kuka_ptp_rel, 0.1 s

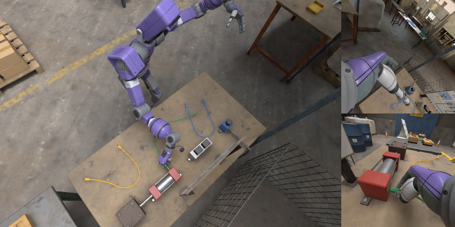R joints 53 23 -1 70 -22 -88 106, 569 -493 52, 41 -15 -90, -33 -95 1, 0, tips 13 40 121, 15 63 127, 7 45 63, -10 43 56. L joints 84 73 -9 103 89 -91 94, 464 351 515, 43 -78 -45, -73 -60 33, 96, tips 15 12 123, 21 -106 124, 4 -106 125, -13 -107 122. Torso joints 480. Base. Camera 628 -702 1404, -17 36 -92, 83 56 6

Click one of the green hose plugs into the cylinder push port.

R: PTP_REL {A1 0.52, A2 -0.13, A3 -0.16, A4 -0.73, A5 -0.13, A6 0.22, A7 0.09}
R: SET_thumb({thumb_x -0.5, thumb_y -1.2, thumb_z 1.6})
R: SET_index({index_x 0.3, index_y -0.9, index_z -1.2})
L: PTP_REL {A1 0.06, A2 -0.07, A3 -0.08, A4 -0.05, A5 -0.07, A6 -0.02, A7 -0.02}
